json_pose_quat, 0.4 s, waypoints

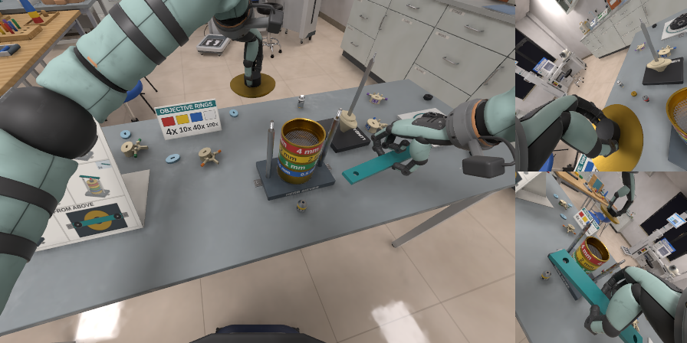R 466 -243 194, 0 0 -100, 88 47 0, 12, tips 15 21 91, 14 55 91, 5 37 53. L 656 10 262, -3 -1 -100, -97 25 2, 31, tips 13 -16 105, 18 -60 105, 4 -60 105. Base. Head 0 36. Camera 222 -1 476, 62 0 -79, 0 -100 0
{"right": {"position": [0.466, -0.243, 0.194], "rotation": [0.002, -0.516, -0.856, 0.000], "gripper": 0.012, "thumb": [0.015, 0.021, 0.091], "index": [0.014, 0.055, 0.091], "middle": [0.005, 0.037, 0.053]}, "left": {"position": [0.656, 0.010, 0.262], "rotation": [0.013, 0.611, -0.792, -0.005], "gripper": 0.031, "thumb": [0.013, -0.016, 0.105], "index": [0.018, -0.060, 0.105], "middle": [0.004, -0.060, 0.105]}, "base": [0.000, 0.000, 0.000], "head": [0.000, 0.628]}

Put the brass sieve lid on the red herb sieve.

{"right": {"position": [0.465, -0.243, 0.195], "gripper": 0.000, "thumb": [0.015, 0.030, 0.087], "index": [0.016, 0.046, 0.086], "middle": [0.005, 0.038, 0.053]}, "left": {"position": [0.593, -0.094, 0.245], "rotation": [0.021, 0.611, -0.791, -0.005], "gripper": 0.017, "thumb": [0.014, -0.034, 0.101], "index": [0.017, -0.050, 0.102], "middle": [0.003, -0.054, 0.104]}}
